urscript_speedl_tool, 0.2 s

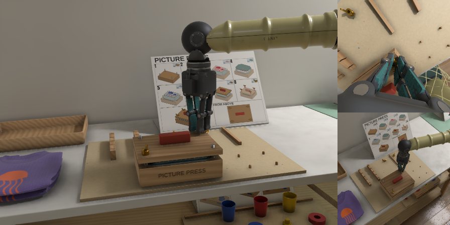R 75 265 852, 0 100 -1, 72 0 -69, 13. Base. Camera 376, -1 26 97, 100 4 0

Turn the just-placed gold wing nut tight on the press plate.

speedl(in_tool([0.000, 0.000, 0.000, 0.01, 0.00, -0.07]), a=5)
rq_move(152)
set_base([0.000, 0.000, 0.00])
